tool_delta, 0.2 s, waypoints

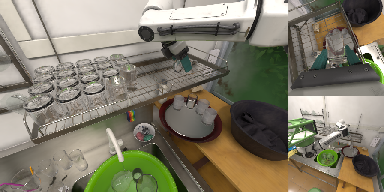R 162 214 484, 54 82 19, 32 1 -95, 59. Base. Head -15 38. Camera 1015, 0 62 79, 100 0 0

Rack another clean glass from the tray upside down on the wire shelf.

R503503484497481506490 B500500500
